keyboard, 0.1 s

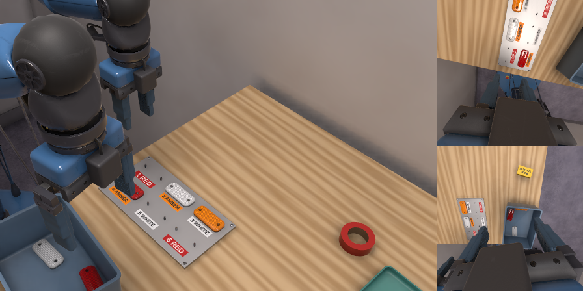R -129 489 386, 5 100 -3, -56 1 -83, 94. L -122 579 677, 1 100 1, -67 1 -74, 42. Camera 743, 3 69 72, 100 -5 0

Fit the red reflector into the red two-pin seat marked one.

R> d1 r1 s1 L> a5 f3 s12 e1
